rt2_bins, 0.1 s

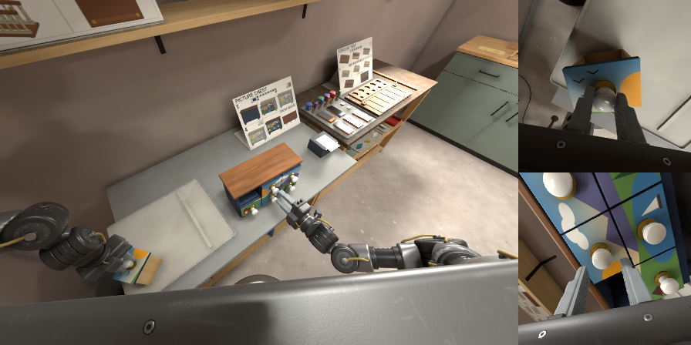R 452 -117 169, 83 55 -10, -20 14 -97, 40. L 260 413 155, 0 0 -100, 79 -61 0, 26. Base. Camera 122 -7 796, 59 -5 -81, -8 -100 0

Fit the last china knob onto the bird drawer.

0 125 127 134 97 120 140 162 128 128 128 128 128 128 255 128 128 128
